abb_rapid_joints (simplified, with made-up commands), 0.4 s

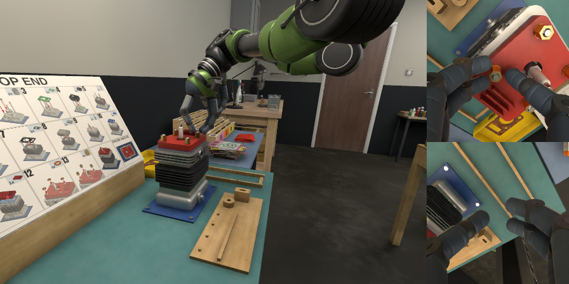R joints 14 9 96 39 -94 108, 538 -265 248, 0 0 -100, -44 -90 0, 16, tips 0 -17 145, 12 16 147, -12 16 147. L joints -45 24 68 -47 -96 -92, 511 -81 221, 3 12 -99, 68 72 11, 14, tips 0 16 146, 12 -15 147, -12 -15 147. Torso joints 844. Base. Camera 252 468 354, 35 -90 -27, -93 -37 4
T_ROB_R: MoveAbsJ [14.1,9.1,95.7,39.2,-93.9,108.4], v10, fine, tool0;
T_ROB_R: g_MoveTo 16.1;
T_ROB_R: Set_thumb [0.0,-17.3,145.5];
T_ROB_R: Set_index [11.5,16.1,146.6];
T_ROB_R: Set_middle [-11.5,15.6,146.7];
T_ROB_L: MoveAbsJ [-45.5,24.4,67.9,-46.5,-95.9,-92.2], v10, fine, tool0;
T_ROB_L: g_MoveTo 14.2;
T_ROB_L: Set_thumb [0.0,16.2,145.9];
T_ROB_L: Set_index [11.5,-14.8,146.7];
T_ROB_L: Set_middle [-11.5,-15.3,147.0];
Set_torso [844.0];
Set_base [0.0,0.0,0.0];

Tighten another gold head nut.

T_ROB_R: g_MoveTo 15.9;
T_ROB_R: Set_thumb [0.0,-17.7,145.8];
T_ROB_R: Set_index [11.5,16.4,146.4];
T_ROB_R: Set_middle [-11.5,15.4,146.9];
T_ROB_L: MoveAbsJ [-45.4,24.6,65.8,-46.1,-94.9,-90.3], v30, fine, tool0;
T_ROB_L: g_MoveTo 3.5;
T_ROB_L: Set_thumb [0.0,10.3,145.9];
T_ROB_L: Set_index [11.5,-9.9,146.7];
T_ROB_L: Set_middle [-11.5,-9.3,147.0];
Set_base [0.0,0.1,0.0];
